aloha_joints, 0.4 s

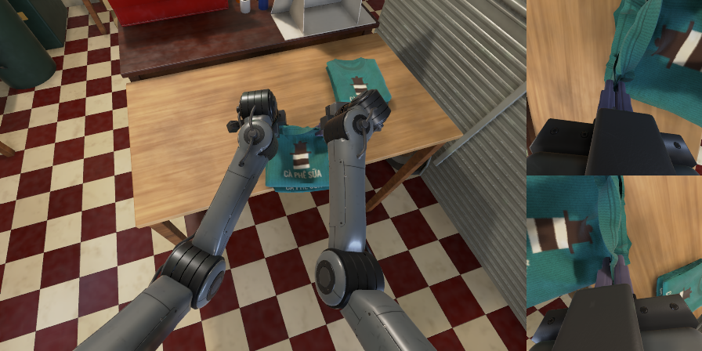R joints 44 -19 11 68 41 -85 -144, 704 -125 879, 39 31 -87, 88 14 45, 7. L joints 41 -17 -14 67 25 -79 -89, 702 14 883, 47 -16 -87, -88 -15 -45, 5. Torso joints 357. Base. Head 5 62. Camera 224 5 1471, 47 4 -88, 8 -100 0
[0.708, -0.304, -0.236, 1.162, 0.435, -1.385, -1.552, 0.06, 0.772, -0.334, 0.187, 1.181, 0.723, -1.486, -2.507, 0.07, 0.357, 0.000, 0.000, 0.000, 0.085, 1.080]

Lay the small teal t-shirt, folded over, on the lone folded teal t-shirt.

[0.759, -0.332, -0.170, 1.048, 0.451, -1.342, -1.598, 0.07, 0.807, -0.322, 0.214, 1.092, 0.626, -1.458, -2.419, 0.07, 0.357, 0.000, 0.000, 0.000, 0.084, 1.080]
